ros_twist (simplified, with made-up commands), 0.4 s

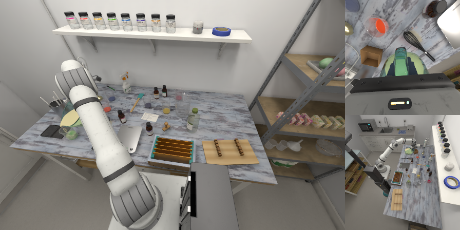R 537 -510 199, 9 9 -99, -76 65 -2, 23. Base. Head -84 47. Camera -66 69 757, 7 -68 -73, -99 -11 0

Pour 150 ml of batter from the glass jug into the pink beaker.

twist: {linear: {x: 0.000, y: 0.002, z: 0.004}, angular: {x: 0.00, y: 0.00, z: 0.00}}
gripper: {position: 0.000}
cmd_vel: {linear: {x: 0.000, y: 0.000}, angular: {z: 0.000}}
head: {pan: 0.00, tilt: 0.00}
